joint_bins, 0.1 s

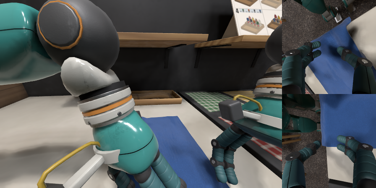R joints 110 72 -125 132 108 -40 61, 264 -176 55, -25 28 -93, 97 0 -26, 37, tips 0 -28 145, 12 26 146, -12 27 146. L joints 70 36 -68 119 82 -78 -34, 266 -24 46, -24 -28 -93, 55 74 -37, 37, tips 0 28 146, 12 -27 147, -12 -26 146. Torso joints 479. Base. Head -5 22. Camera 200 -8 250, 92 -8 -38, -9 -100 0

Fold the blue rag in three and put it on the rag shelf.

128 128 128 128 128 128 128 74 128 128 128 128 128 128 128 128 128 128 128 128 128 128 128 128 74 128 128 128 128 128 128 128 128 128 128 128 128 128 128 128
